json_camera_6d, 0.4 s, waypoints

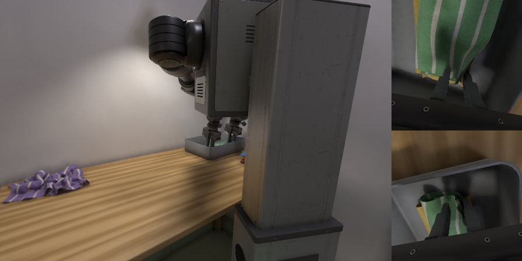R 235 82 1304, -14 94 33, 66 33 -68, 24. L 81 108 1165, -13 93 33, 66 33 -68, 24. Base. Camera 391, 2 -98 -21
{"right": {"position": [0.235, 0.082, 1.304], "rotation": [0.742, -0.122, 0.659, 0.656, 0.331, -0.678], "gripper": 0.024}, "left": {"position": [0.081, 0.108, 1.165], "rotation": [0.742, -0.129, 0.658, 0.658, 0.332, -0.676], "gripper": 0.024}, "base": [0.000, 0.000, 0.000]}

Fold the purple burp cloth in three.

{"right": {"position": [0.252, 0.085, 1.285], "rotation": [0.743, -0.122, 0.658, 0.659, 0.307, -0.687], "gripper": 0.024}, "left": {"position": [0.099, 0.111, 1.146], "rotation": [0.741, -0.124, 0.659, 0.662, 0.300, -0.687], "gripper": 0.024}, "base": [0.000, 0.000, 0.000]}
